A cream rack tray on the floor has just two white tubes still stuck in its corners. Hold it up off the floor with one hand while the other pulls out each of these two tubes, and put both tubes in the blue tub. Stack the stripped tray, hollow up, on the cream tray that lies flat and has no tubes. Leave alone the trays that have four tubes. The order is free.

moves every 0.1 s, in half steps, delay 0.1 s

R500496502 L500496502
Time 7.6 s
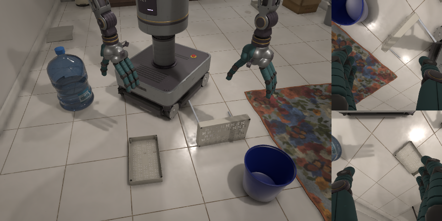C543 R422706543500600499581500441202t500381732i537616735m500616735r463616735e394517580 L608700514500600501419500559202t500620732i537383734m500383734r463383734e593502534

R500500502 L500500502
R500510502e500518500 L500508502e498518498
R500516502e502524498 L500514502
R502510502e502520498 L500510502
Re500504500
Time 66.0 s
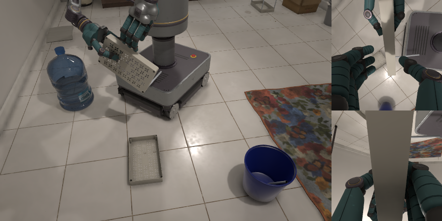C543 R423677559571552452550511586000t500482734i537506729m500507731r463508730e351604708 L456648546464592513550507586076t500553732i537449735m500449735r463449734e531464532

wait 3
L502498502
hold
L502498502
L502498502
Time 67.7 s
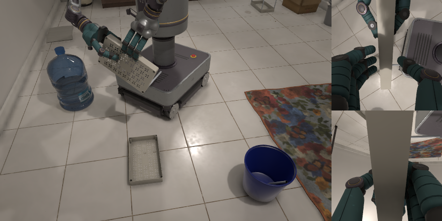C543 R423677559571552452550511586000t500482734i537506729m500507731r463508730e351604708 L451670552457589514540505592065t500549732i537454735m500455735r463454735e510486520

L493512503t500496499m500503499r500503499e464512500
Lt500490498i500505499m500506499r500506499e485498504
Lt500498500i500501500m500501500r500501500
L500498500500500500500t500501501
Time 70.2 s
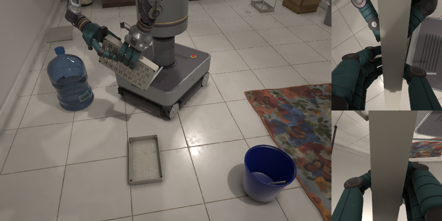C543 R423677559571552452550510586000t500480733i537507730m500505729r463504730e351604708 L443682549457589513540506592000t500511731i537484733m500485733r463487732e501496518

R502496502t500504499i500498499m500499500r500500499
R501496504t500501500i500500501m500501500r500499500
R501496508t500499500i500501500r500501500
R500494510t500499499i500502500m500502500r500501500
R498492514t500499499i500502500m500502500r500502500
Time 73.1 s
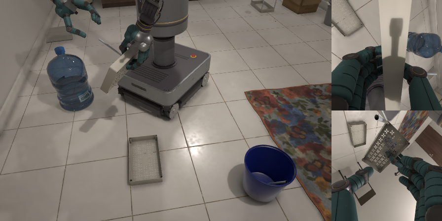C543 R382646591571551452569436533084t500443732i537555735m500554734r463555734e357596739 L443682550459590513415457529000t500512731i537485733m500486732r463488732e522503513

R502496502566548455500 L502496500540416490500
R502498502566548453500e474456498 L502498500540416488500
R502496500566548453500 L502498500540416488500
R500496500566548453500e473452494 L502496500538416490500
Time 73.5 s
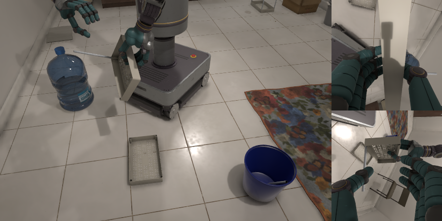C543 R383646591571552451544414473084t500443732i537555735m500554734r463555734e352586740 L443682549459590514414467460000t500512731i537485733m500486732r463488732e529507512

R502496500566548455500 L502496500538418490500
R502496502566548455500e471446490 L502496500531434493500e531520499
R502496502566548455500 L500496500523452495500
R502496500566546453500e470444483 L502496500510476498500
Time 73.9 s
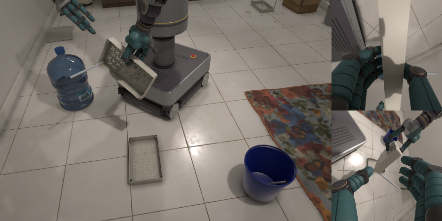C543 R383646591570552451498433426084t500443732i537555735m500554734r463555734e346574739 L443682549459590514450491414000t500512731i537485733m500486732r463488732e535511512

R502496500564546455500
R502496502554538464500e478454483
R500498498538526474500
R500516484519510483500 L502496500500500502500
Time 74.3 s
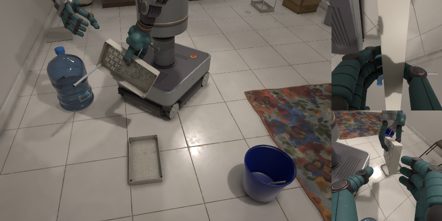C543 R382646591570552451453483413084t500443732i537555735m500554734r463555734e340561736 L443682549458590514460496409000t500512731i537485733m500486732r463488732e537511512

R497538465505498491500
R497550451501490492500
R496554445501488494500e488564407
R496556447501490494500
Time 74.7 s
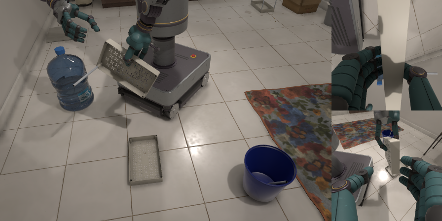C543 R382653585575549455452492413084t500443732i537555735m500554734r463555734e337567726 L443682549458590514460495408000t500512731i537485733m500486732r463488732e538512512

R497552451501492496500
R496546457501494496500
R498538463500494498500
R499522480
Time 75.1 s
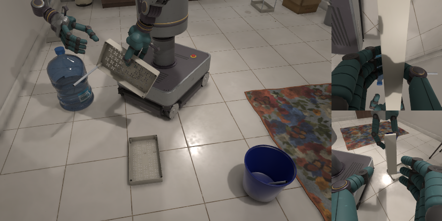C543 R381665574581543461459495409084t500443732i537555735m500554734r463555734e337581704 L443682549458590514460495408000t500512731i537485733m500486732r463488732e538512512

R501504492
hold
hold
R521506485499498504500t500503500i500497500m500497500r500497500
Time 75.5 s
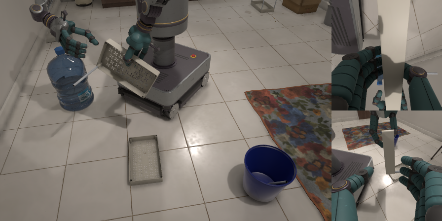C543 R381667572582544462460495408084t500443732i537555735m500554734r463555734e337581703 L443682549458590514460495408000t500512731i537485733m500486732r463488732e538512512

R543514468497492508500t500509500i500492500m500492500r500492500e504516462
R566522455495488509500t500512500i500488500m500489500r500488500
R572526454495490509500t500506499i500497500m500497500r500497500
R577534457t500502500i500499500m500499500r500499500
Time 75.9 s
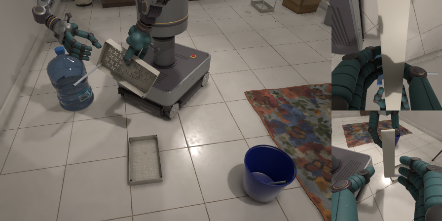C543 R388671567582546465465492407071t500449732i537549735m500548734r463548735e337584697 L443682549458590514460495408000t500512731i537485733m500486732r463488732e538512512

R576538465t500503500i500497500m500497500r500497500e515534470
R569536472t500509498i500494499m500495499r500494499
R560530477t500502500i500498500m500498500r500498500
R537516485t500503500i500499500m500499500r500499500
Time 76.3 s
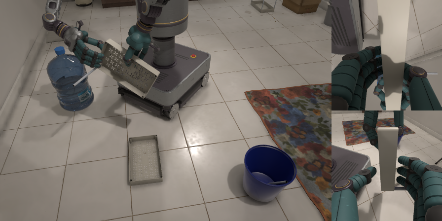C543 R403679559582547467468490406062t500454732i537545735m500545734r463544734e340590688 L443683549458590514460496408000t500512731i537485733m500486732r463488732e538512512

Rt500498501i500499501m500499501
Ri500499500r500499500
Rm500499500
hold
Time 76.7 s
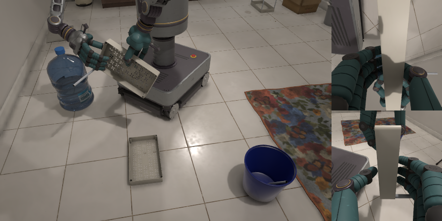C543 R408681557581548467467490406060t500455732i537543735m500543735r463543734e341591687 L443682549458590514460496408000t500512731i537485733m500486732r463488732e538512512

hold
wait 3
R516508498t500506500i500495500m500495500r500495500
R535518495t500511500i500489500m500489500r500489500
R551524496t500512500i500488500m500488500r500489500
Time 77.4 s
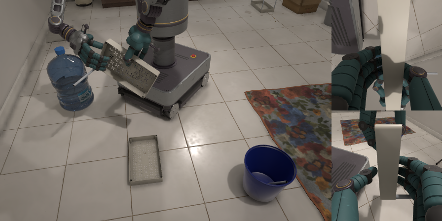C543 R410683557581548467467490406055t500457732i537541734m500541734r463541734e341591687 L443682549458590514460496408000t500512731i537485733m500486732r463488732e538512512

R551522496t500510500i500489500m500489500r500489500e515526492
R545520497t500506498i500497499m500497499r500497499
R535516497t500502500i500499500m500499500r500499500
R520508499t500502500i500499500m500499500r500499500
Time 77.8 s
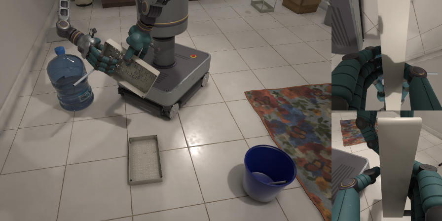C543 R419688556581547466467490406033t500469731i537530734m500530734r463530734e343596685 L443682549458590514460496408000t500512731i537485733m500486732r463488732e538512512

Rt500509498i500495499m500494499r500495499
Rt500501500i500499500m500499500r500499500
Rt500503499i500499500m500499500r500499500
Rt500509502i500494501m500494501r500494501
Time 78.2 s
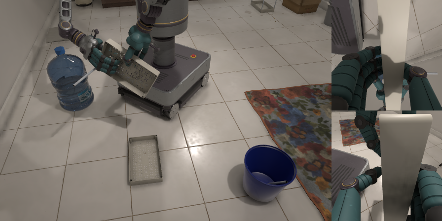C543 R421689555581548466467490406027t500472731i537528734m500527734r463528734e344597684 L443682549458590514460496408000t500512731i537485733m500486732r463488732e538512512

Rt500511501i500490499m500490499r500490499
Rt500512500i500489498m500489498r500489498
Rt500509499i500488497m500488497r500488497
Rt500511498i500489497m500488497r500489497
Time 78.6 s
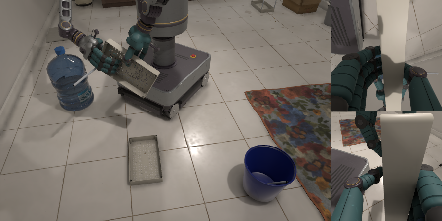C543 R421689556581548466467490406007t500482732i537518733m500518733r463519733e344597684 L443682549458590514460495408000t500512731i537484733m500486732r463488732e538512512

Rt500514496i500489497m500488496r500489497
Rt500516495i500489496m500488495r500489496
Rt500518493i500488496m500487494r500488496
Rt500520491i500487494r500487494
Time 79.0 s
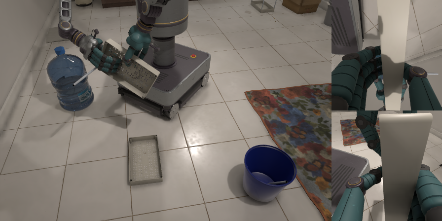C543 R421689556581548467468490406000t500485733i537510731m500510731r463511731e344597684 L443682549458590514460495409000t500512731i537485733m500486732r463488732e538512512

Rt500522489i500487494m500487494r500487494
Rt500523487i500487493r500487493
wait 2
L500496500t500498499i500507498m500506498r500506498
L499496496t500499499i500502499m500502499r500502499
L499494492t500500499i500499500m500499500r500499500
L500490490t500500499i500498500m500498500r500499500
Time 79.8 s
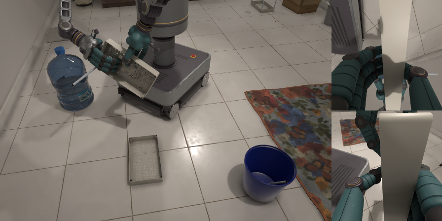C543 R421689555581548467467490406000t500484731i537509731m500509731r463509730e344597684 L443682549458590514460495409000t500514731i537485733m500486732r463488732e538512512

L502486488t500501500i500497500m500498500r500499500
L502480486t500502500i500497500m500498500r500499499
L504476484t500508500i500493500m500494500r500496499
L506470485t500518501i500486501m500486501r500488500
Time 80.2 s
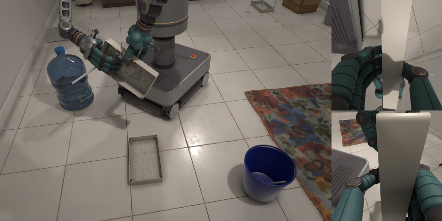C543 R421689555581547466467490406000t500484731i537510731m500509731r463509730e344597684 L443680547458590514460496409006t500516731i537481733m500481733r463481734e537509512

L512464486t500524500i500482501m500483500r500484500
L516456486t500529500i500480501m500474500r500480500
L524446490t500522500i500482500m500477500r500476499
L530434490t500517500i500482500m500481500r500479500
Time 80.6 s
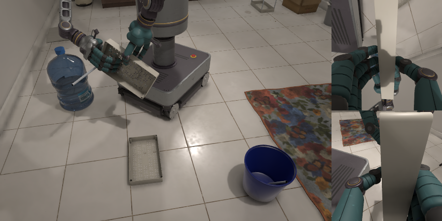C543 R421689556581548466467490406000t500484731i537510731m500509731r463509730e344597684 L446671543458590514460495408061t500545732i537458735m500455734r463459734e538496516

L536420487i500489500m500492501r500489501
L535412483498504500500i500495500m500499500r500498501
L522422477494516501500t500502500i500501500m500502501
L505440468488526500500i500501500
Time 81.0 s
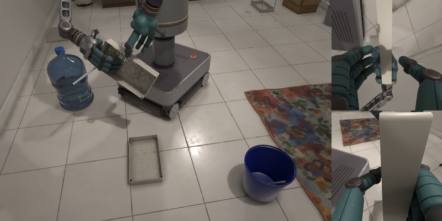C543 R421689556581548466467490406000t500484731i537510731m500509731r463509730e344597684 L452656540457590513459493409078t500553732i537448734m500447734r463448734e541481522

L488458460484534502500
L475468452484536502500m500501500
L469476449484534502500
L465480448482534501500
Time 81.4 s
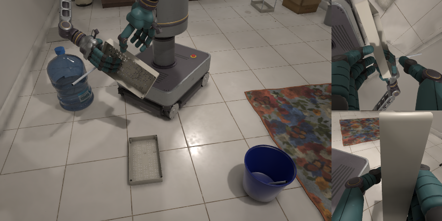C543 R421689555581548467467490406000t500484731i537510731m500509731r463509730e344597684 L450648531459590513439483423076t500553732i537449734m500449735r463449734e532468529

L465484450479534503500
L463488450481532503500
L459496453481532503500
L456502455481532503500
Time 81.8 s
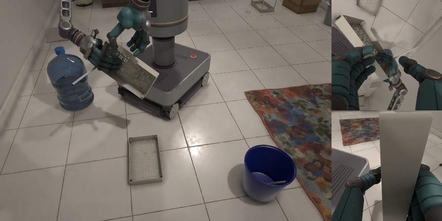C543 R421689556581548466467490406000t500484731i537510731m500509731r463509730e344597684 L442646520460591511423473443076t500553732i537449734m500449735r463449734e523465531

L455514463481532503500
L454522469481532505500
L455534479479532505500
L456540485479530505500
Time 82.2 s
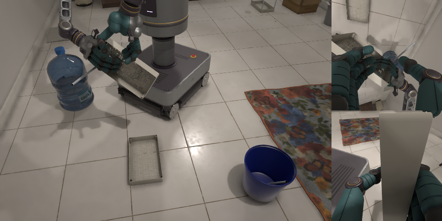C543 R421689555581548466467490406000t500484731i537510731m500509731r463509730e344597684 L433650512460591510412465468076t500553732i537449734m500449735r463449734e515470528

L458544494479530505500
L464546498481532505500
L465548503481532505500
L467550507481532505500
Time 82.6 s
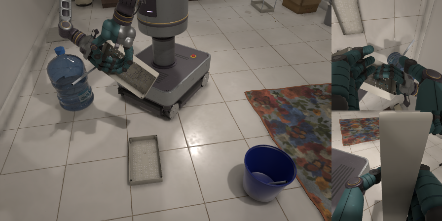C543 R421689556581548466467490406000t500484731i537510731m500509731r463509730e344597684 L424660510460591508408460495076t500553732i537449734m500449735r463449734e509480523

L467552507481530505500
L469552507481530505500
L467550507481532505500
L471546508483530504500
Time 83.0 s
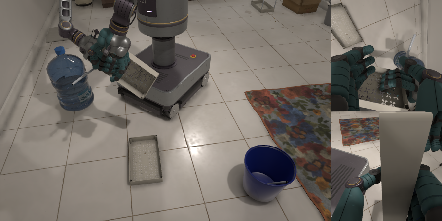C543 R421689556581548466467490406000t500484731i537510731m500509731r463509730e344597684 L416673511459591505412459525076t500553732i537449734m500449735r463449734e503494518

L483528505490518502500
hold
L502496500
R502496500
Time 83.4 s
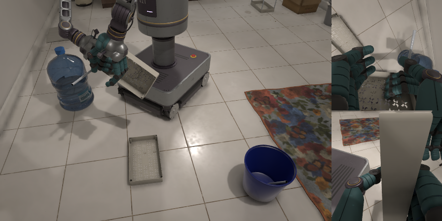C543 R421689556581548466467490406000t500484731i537510731m500509731r463509730e344597684 L414677512458591505415459534076t500553732i537449734m500449735r463449734e501498517

L495496503t500498500i500503500m500503500r500502500
L471488508t500492500i500508500m500509500r500508500
L441478513t500488500i500512500m500512500r500512500
R500496502 L420472518500502500500t500488500i500512500m500513500r500512500
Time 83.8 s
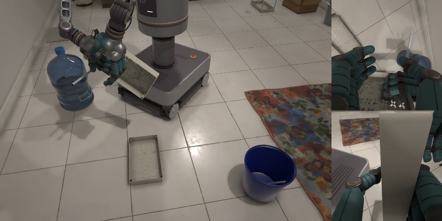C543 R421689555581548466467490406000t500484731i537510731m500509731r463509730e344597684 L409676513458591505415459534068t500550732i537453734m500454735r463453734e499498518

L414472517t500488500i500512500m500513500r500512500
L418482518t500488500i500511500m500506500r500511500
L425494517t500495500i500505500m500506500r500505500
L441510515t500495500i500504500m500504500r500505500
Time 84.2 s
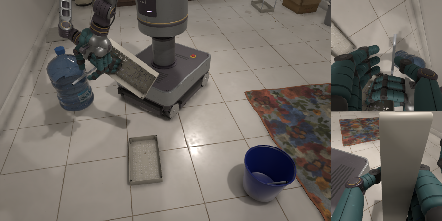C543 R421689556581548467467490406000t500484731i537510731m500509731r463509730e344597684 L392672516458591506416459535041t500536732i537468734m500467735r463467734e485495523

R502496500 L456518511t500499500i500501500m500503500r500501500
L477512507t500494498i500503499m500504499r500503499
L493502503t500499500i500501500m500501500r500501500
Lt500495499i500502500m500503499r500502500
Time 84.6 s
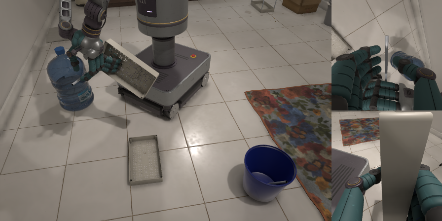C543 R421689555581548466467490406000t500484731i537510731m500509731r463509730e344597684 L384676518459591505415460535033t500532731i537470734m500471734r463470734e475498526

L502494498500502500500t500501501i500500501m500499500r500500501
L502496500t500498500i500501500m500501500r500501500
Lt500502501i500499500m500499500r500499500
L502500502
